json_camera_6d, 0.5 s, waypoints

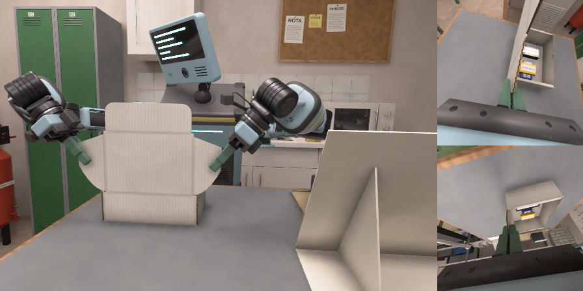R -319 32 679, 63 78 7, 7 -15 99, 2. L -8 46 659, -66 73 15, 6 -15 99, 2. Base. Camera 300, 2 -99 -15
{"right": {"position": [-0.319, 0.032, 0.679], "rotation": [-0.778, 0.612, 0.146, 0.069, -0.147, 0.987], "gripper": 0.002}, "left": {"position": [-0.008, 0.046, 0.659], "rotation": [-0.745, -0.665, -0.056, 0.061, -0.152, 0.987], "gripper": 0.002}, "base": [0.000, 0.000, 0.000]}

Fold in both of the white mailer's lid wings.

{"right": {"position": [-0.309, 0.031, 0.688], "rotation": [-0.724, 0.577, 0.377, 0.373, -0.133, 0.918], "gripper": 0.000}, "left": {"position": [-0.004, 0.045, 0.668], "rotation": [-0.729, -0.621, -0.288, -0.248, -0.153, 0.957], "gripper": 0.000}, "base": [0.000, 0.000, 0.000]}
